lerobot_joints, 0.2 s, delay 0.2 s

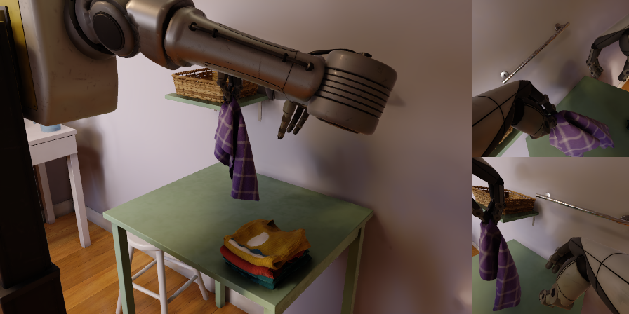R joints 21 76 -40 130 51 -39 54, 542 -265 334, -4 38 -92, 96 26 7, 42, tips 14 22 134, 25 80 135, 6 80 135, -12 80 131. L joints 76 29 -79 125 39 -92 96, 531 -77 394, 0 0 -100, -97 24 0, 0, tips 19 -51 131, 27 -62 136, 5 -58 135, -11 -53 131. Torso joints 906. Base. Camera -352 -831 662, 72 59 -36, 64 -77 0
{"right_j1.pos": 21.0, "right_j2.pos": 75.6, "right_j3.pos": -40.2, "right_j4.pos": 129.8, "right_j5.pos": 51.5, "right_j6.pos": -39.5, "right_j7.pos": 54.1, "right_grip.pos": 41, "right_thumb_x.pos": 13.8, "right_thumb_y.pos": 21.5, "right_thumb_z.pos": 134.3, "right_index_x.pos": 24.5, "right_index_y.pos": 79.7, "right_index_z.pos": 135.0, "right_middle_x.pos": 6.3, "right_middle_y.pos": 79.9, "right_middle_z.pos": 135.4, "right_ring_x.pos": -11.6, "right_ring_y.pos": 79.9, "right_ring_z.pos": 131.3, "left_j1.pos": 75.6, "left_j2.pos": 29.1, "left_j3.pos": -79.4, "left_j4.pos": 125.0, "left_j5.pos": 39.4, "left_j6.pos": -92.1, "left_j7.pos": 96.4, "left_grip.pos": 0, "left_thumb_x.pos": 18.9, "left_thumb_y.pos": -51.0, "left_thumb_z.pos": 131.1, "left_index_x.pos": 26.7, "left_index_y.pos": -62.5, "left_index_z.pos": 136.4, "left_middle_x.pos": 5.3, "left_middle_y.pos": -58.3, "left_middle_z.pos": 134.7, "left_ring_x.pos": -11.2, "left_ring_y.pos": -53.5, "left_ring_z.pos": 131.1, "t1.pos": 906.2, "forward.pos": 0.0, "left.pos": 0.0, "turn_left.pos": 0.0}

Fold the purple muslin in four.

{"right_j1.pos": 21.1, "right_j2.pos": 75.6, "right_j3.pos": -40.2, "right_j4.pos": 129.8, "right_j5.pos": 51.6, "right_j6.pos": -39.5, "right_j7.pos": 54.1, "right_grip.pos": 41, "right_thumb_x.pos": 14.3, "right_thumb_y.pos": 21.5, "right_thumb_z.pos": 134.4, "right_index_x.pos": 24.5, "right_index_y.pos": 79.8, "right_index_z.pos": 135.0, "right_middle_x.pos": 6.5, "right_middle_y.pos": 80.1, "right_middle_z.pos": 135.4, "right_ring_x.pos": -11.6, "right_ring_y.pos": 80.0, "right_ring_z.pos": 131.9, "left_j1.pos": 74.5, "left_j2.pos": 29.5, "left_j3.pos": -80.6, "left_j4.pos": 132.2, "left_j5.pos": 38.9, "left_j6.pos": -100.1, "left_j7.pos": 105.5, "left_grip.pos": 0, "left_thumb_x.pos": 20.9, "left_thumb_y.pos": -70.0, "left_thumb_z.pos": 121.3, "left_index_x.pos": 21.9, "left_index_y.pos": -42.6, "left_index_z.pos": 128.1, "left_middle_x.pos": 6.0, "left_middle_y.pos": -51.2, "left_middle_z.pos": 131.0, "left_ring_x.pos": -11.2, "left_ring_y.pos": -53.4, "left_ring_z.pos": 131.1, "t1.pos": 905.5, "forward.pos": 0.1, "left.pos": 0.1, "turn_left.pos": 0.0}
